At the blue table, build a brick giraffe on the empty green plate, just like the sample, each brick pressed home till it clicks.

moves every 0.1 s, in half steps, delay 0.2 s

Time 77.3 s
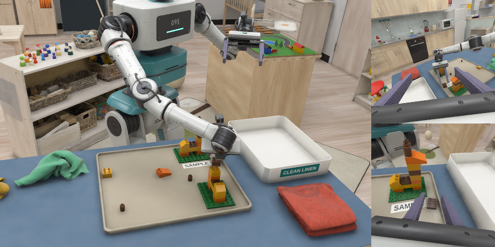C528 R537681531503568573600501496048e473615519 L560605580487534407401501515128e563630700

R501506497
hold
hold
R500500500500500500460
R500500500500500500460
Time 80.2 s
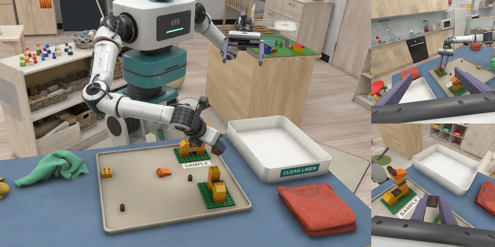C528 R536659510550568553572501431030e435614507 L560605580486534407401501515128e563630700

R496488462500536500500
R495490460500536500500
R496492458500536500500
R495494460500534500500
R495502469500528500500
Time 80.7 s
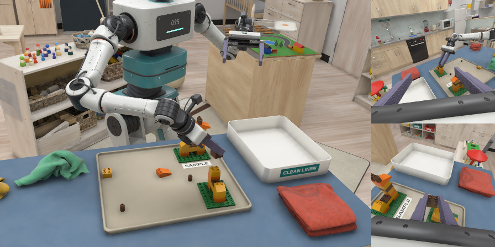C528 R535656500564568535548501412030e422612507 L560605580487534407401501515128e563630700

R496508478500520500500
R499510487500512500500
R500504496
hold
hold
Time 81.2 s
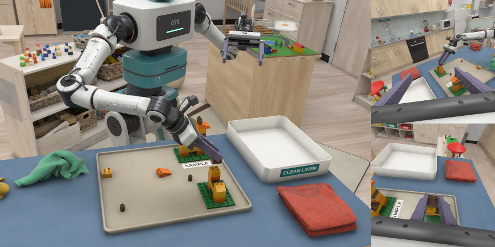C528 R534656492571568517523501403030e416610507 L560605580487534407401501515128e563630700

R500514500
R500530500
R500532500
R500524500
R500514500
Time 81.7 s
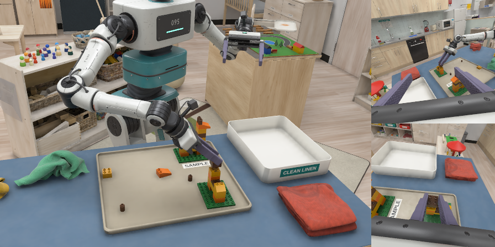C528 R534659492571568517523501403030e416611508 L560605580487534407401501515128e563630700

R500510500
R498514501499498503500
R496520502
R496524502502500504500
R496528502503500505500
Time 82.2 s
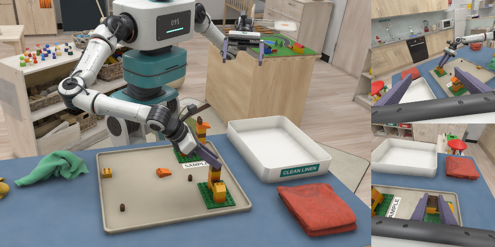C528 R534663492571568517523500403030e417612508 L560605580487534407401501515128e563630700

hold
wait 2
R498512501499500503500
R500504500500500500511
R500500500
hold
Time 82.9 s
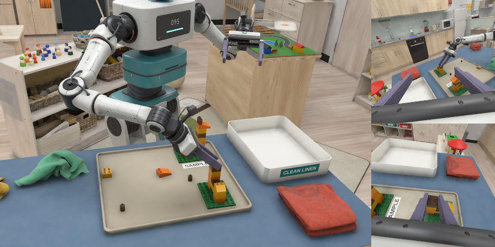C528 R534664492571568518523501403030e417613509 L560605580487534407401501515128e563630700

hold
hold
hold
R500480500
R494462501
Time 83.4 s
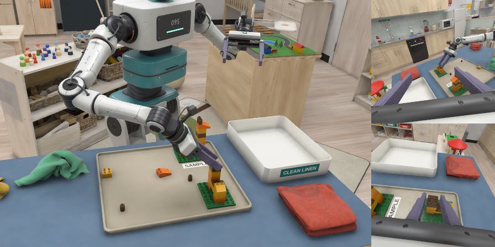C528 R534664492571568518523501403041e417613509 L560605580487534407401501515128e563630700

R464470504499500503500
R432486510499498503507
R411498513500498504500
R405504514
R403506514500500504500
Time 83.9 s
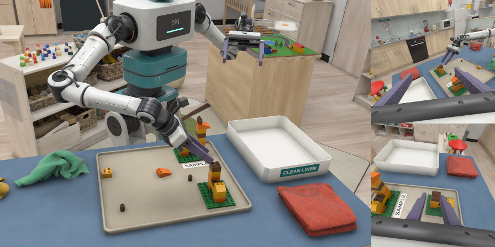C528 R524658493570569517524501403043e409607509 L560605580486534407401501515128e563630700

R402506513498498505500
R401508515500498504500
R403510514500498504500
R403512514500498504500
R402512513500498504500
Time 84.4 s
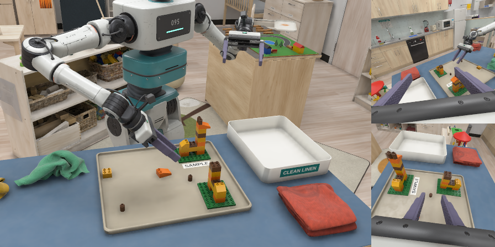C528 R497660497567573517524501403048e390583513 L560605580486534407401501515128e563630700

R401512511498500505500
R402514513498500505500
R403516514500498504500
R403518514500498504500
R402522513498498505500
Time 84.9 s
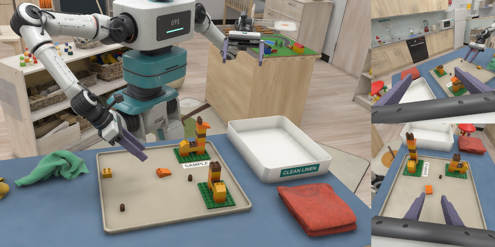C528 R472663500564576516524500403048e385560521 L560605580486534407401501515128e563630700

R407524513499498507500
R419526511
R436528510500498504500
R459530506
R478530504
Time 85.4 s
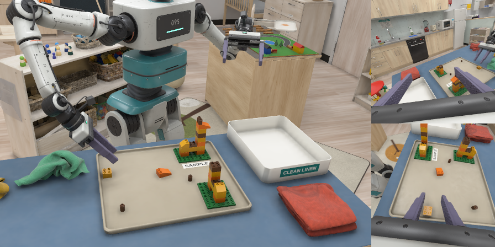C528 R445670504560578516525500403048e379555529 L560605580486534407401501515128e563630700

R492520502
hold
hold
hold
R500520500
R500540500
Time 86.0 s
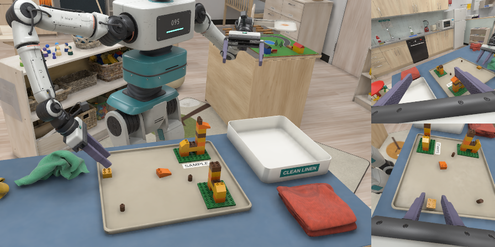C528 R441674505559579516526500403048e379558528 L560605580487534407401501515128e563630700

R501544502
R500536500
R500524500
R500514500
R500506500
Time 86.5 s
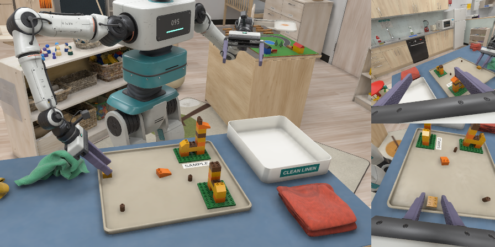C528 R441683505559579516526500403048e380564525 L560605580487534407401501515128e563630700

hold
hold
R500500500500500500460
R500500500500500500460
R500500500500500500460
hold
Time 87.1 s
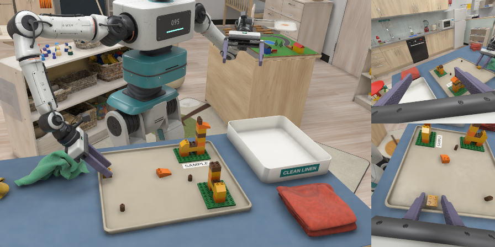C528 R441685505559579516526500403048e380566524 L560605580487534407401501515128e563630700

R500500500500500500469
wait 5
R503480501500502500500
R508458498501504497500
R527442496502512495500
R548440493503520492500
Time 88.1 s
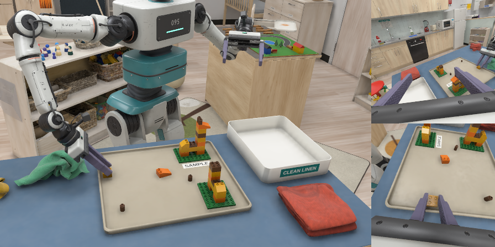C528 R441684505559579516525500403030e380564525 L560605580487534407401501515128e563630700

R561444489502528490500
R569452488501532488500
R573460486499534487500
R573466486499534489500
R573470486500534491500
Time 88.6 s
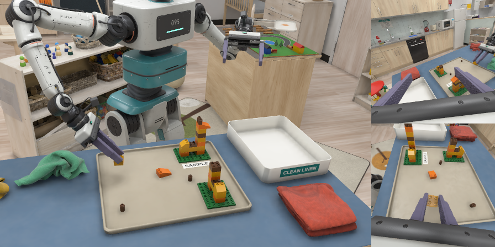C528 R454668503567574503505501400030e377557530 L560605580487534407401501515128e563630700

R573472486498534492500
R573474486497534495500
R571476487497534495500
R570478485498536496500
R569480483499536498500
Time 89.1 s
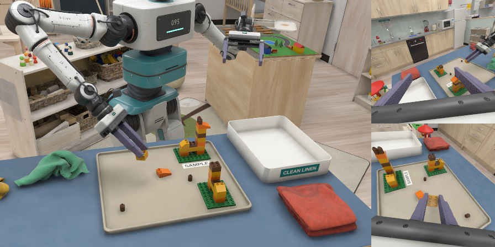C528 R472661499570569482475500403030e376561530 L560605580487534407401501515128e563630700

R570482485499536498500
R568484486500536500500
R566484485501536502500
R566486485501536502500
R566488485502536504500
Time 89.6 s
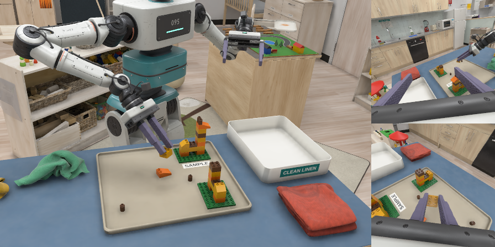C528 R494655495560568458442501419030e385578517 L560605580487534407401501515128e563630700

R565490487503536505500
R564490490504534505500e625556466
R564490490504534505500
R562492491507534506500
R563494493509534505500
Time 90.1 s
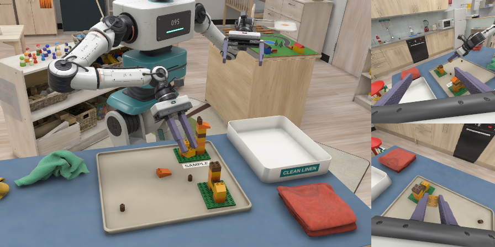C528 R512651491541571443418501442030e415598504 L560605580487534407401501515128e563630700

R561494494509532505500
R556496496509530505500
R541504498508522503500
R526512499504514500500
R513510499502506499500
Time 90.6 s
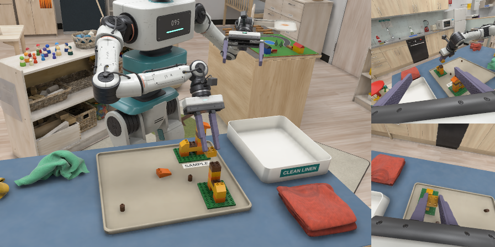C528 R528650489520577439405500468030e447604503 L560605580487534407401501515128e563630700

hold
hold
hold
R500516500
R500530500
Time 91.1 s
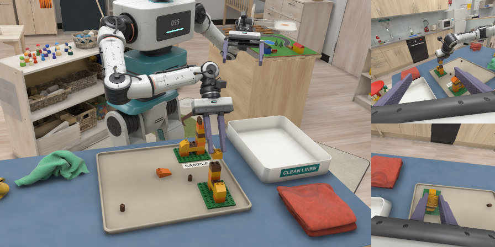C528 R533651489514579440403500477030e453605505 L560605580487534407401501515128e563630700

R500530500
R500522500
R500516500
R500510500
R499510498
